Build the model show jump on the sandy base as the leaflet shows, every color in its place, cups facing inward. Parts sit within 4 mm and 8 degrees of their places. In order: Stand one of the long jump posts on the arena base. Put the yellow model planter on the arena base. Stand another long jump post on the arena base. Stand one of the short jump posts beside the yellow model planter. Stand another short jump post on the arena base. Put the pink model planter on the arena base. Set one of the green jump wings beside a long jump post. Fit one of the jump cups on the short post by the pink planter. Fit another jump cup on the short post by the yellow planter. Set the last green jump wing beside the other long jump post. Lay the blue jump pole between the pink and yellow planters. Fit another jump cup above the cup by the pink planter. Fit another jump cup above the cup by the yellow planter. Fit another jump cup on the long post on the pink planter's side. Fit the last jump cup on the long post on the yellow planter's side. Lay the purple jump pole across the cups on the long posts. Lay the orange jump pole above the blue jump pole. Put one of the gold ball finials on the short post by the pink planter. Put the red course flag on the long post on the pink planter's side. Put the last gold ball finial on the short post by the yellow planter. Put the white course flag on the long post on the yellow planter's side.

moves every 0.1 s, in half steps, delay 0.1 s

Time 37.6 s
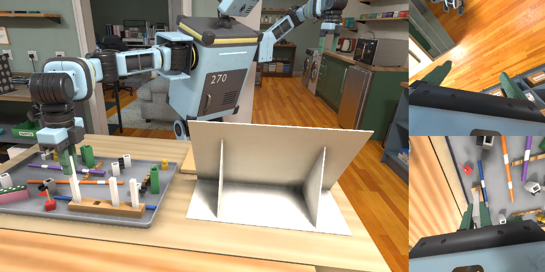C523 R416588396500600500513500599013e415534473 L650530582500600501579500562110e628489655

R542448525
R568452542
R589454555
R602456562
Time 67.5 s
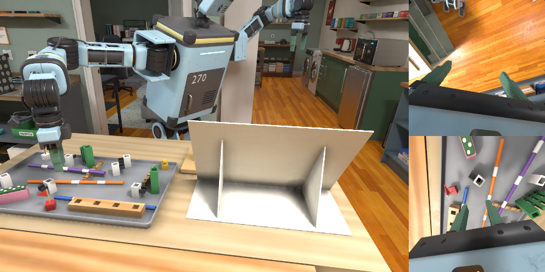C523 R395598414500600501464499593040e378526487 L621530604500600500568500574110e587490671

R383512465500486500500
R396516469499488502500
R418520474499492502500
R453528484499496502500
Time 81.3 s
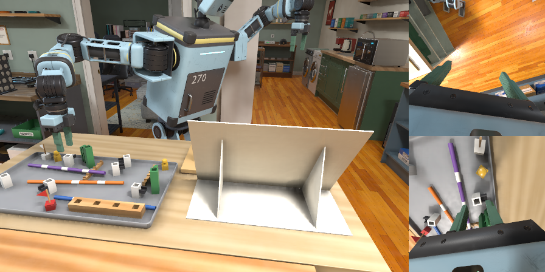C523 R381602456500600501512499599040e366524527 L621530604500600501568500574110e587489671

R500480500500518500500
R500478500500542500500e500496506
R502480501500562500500e501498504
R502486501500576500500
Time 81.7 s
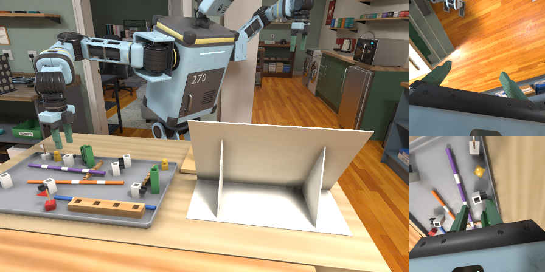C523 R381599456500600501528499596040e367523528 L621530604500600501568500574110e587489671

R500494500501584498500
R500498500501586498500e500496500
R500500500500588500500
R501500498500588500500
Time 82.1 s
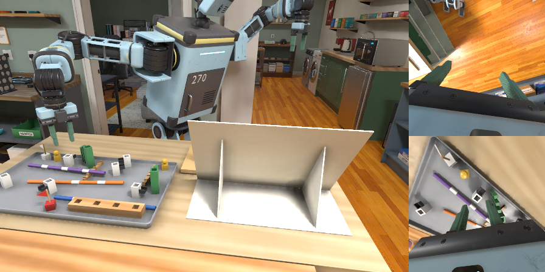C523 R381597456501600501577499564040e367521528 L621530604500600501568500574110e587489671

R501500498500588500500e501496498
R500500500500588500500
R500500500500588500500
R500502500500588500500e500496500
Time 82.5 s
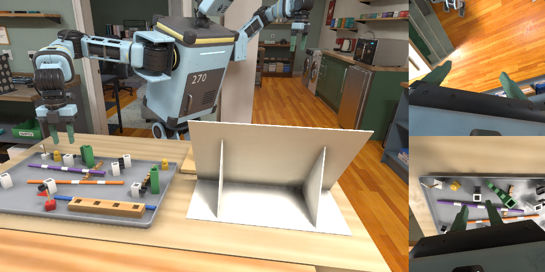C523 R381597455501600501600499503040e367520528 L621530603500600501568500574110e587489671

R500504500500586500500
R500504500500586500500
R501504498500588500500e501498498
R500504500500588500500
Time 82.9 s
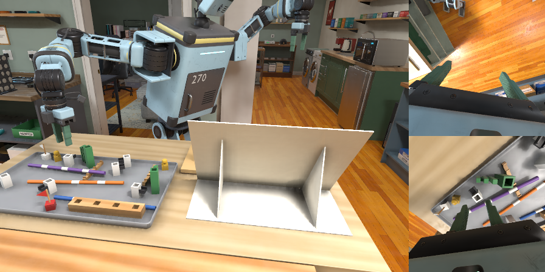C523 R381597455501600500582500442040e367518527 L621530604500600501568500574110e587489671

R500504500500588500500
R500506500500588500500e501496496
R502508501500584500500
R500512500500574500500
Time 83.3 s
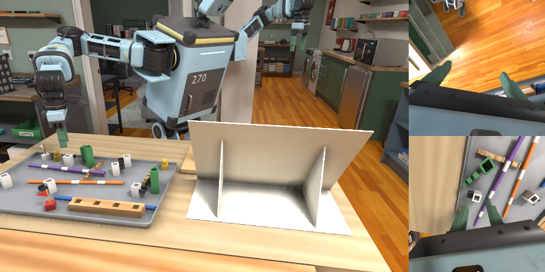C523 R381598455501600500537500407040e367518527 L621530604500600501568500574110e587489671

R500518500500556500500e500504494
R500530500500532500500e499512491
R500538500500514500500e498514489
R500528500e499510491
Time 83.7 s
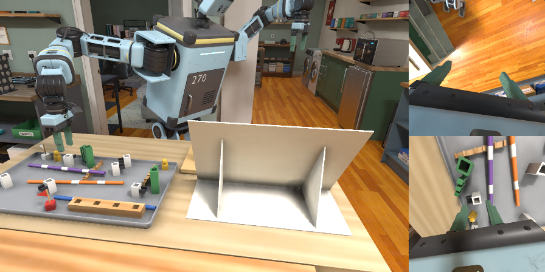C523 R381603455501600501488501401040e367518525 L621530604500600501568500574110e587490671

R500514500e499506496
hold
R500500500
hold
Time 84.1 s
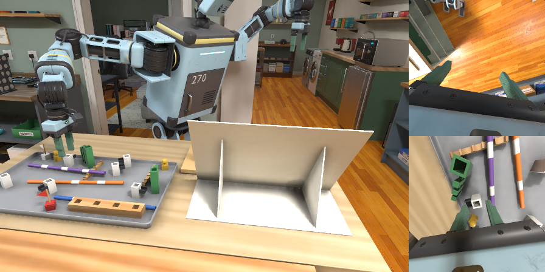C523 R381607455501600501486501401040e367520524 L621530603500600501568500574110e587490671

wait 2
R500514500
R502526501
R503530499
R502528501
